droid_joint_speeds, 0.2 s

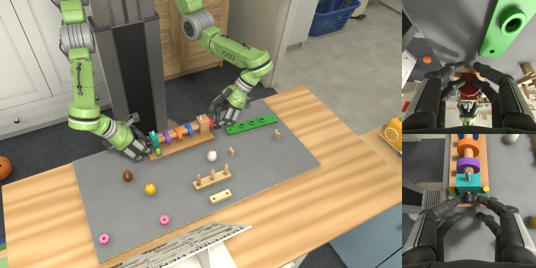R joints 11 -23 68 42 72 -116 27, 453 -126 46, -1 56 -83, 100 2 0, 28, tips 18 -22 147, 18 23 147, -18 22 146, -18 -22 146. L joints 16 -13 40 69 82 -130 -142, 448 157 46, 1 -57 -82, 100 1 0, 14, tips 18 15 147, 18 -15 147, -18 -15 147, -18 15 147. Torso joints 767. Base. Camera 1131 -249 869, -59 30 -75, 43 90 2

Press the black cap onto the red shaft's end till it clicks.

[0.12, 0.04, 0.00, -0.05, 0.04, -0.09, -0.06, 0.84, 0.000, 0.012, 0.000, 0.000, -0.010, 0.000, 0.000, -0.008, 0.000, 0.000, 0.007, 0.000, 0.00, 0.00, 0.00, 0.00, 0.00, 0.00, 0.00, 0.89, 0.000, 0.000, 0.000, 0.000, 0.000, 0.000, 0.000, 0.000, 0.000, 0.000, 0.000, 0.000, 0.000, 0.000, 0.000, 0.00]
